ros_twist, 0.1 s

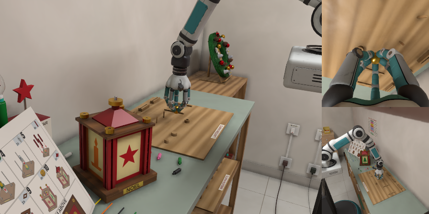R 574 -99 75, 0 0 -100, 88 -48 0, 19, tips 0 -17 146, 16 -5 146, 10 14 146, -11 15 146, -17 -6 146. Base. Camera 155 1086 526, 36 -87 -34, -91 -40 6

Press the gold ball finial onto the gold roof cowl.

twist: {linear: {x: -0.006, y: 0.261, z: 0.125}, angular: {x: 0.00, y: 0.00, z: 0.00}}
gripper: {position: 0.004}
thumb: {thumb_x: 0.000, thumb_y: 0.013, thumb_z: -0.012}
index: {index_x: -0.023, index_y: 0.011, index_z: -0.014}
middle: {middle_x: -0.011, middle_y: -0.010, middle_z: -0.011}
ring: {ring_x: 0.009, ring_y: -0.020, ring_z: -0.010}
little: {little_x: 0.019, little_y: 0.000, little_z: -0.010}
cmd_vel: {linear: {x: 0.000, y: 0.000}, angular: {z: 0.00}}
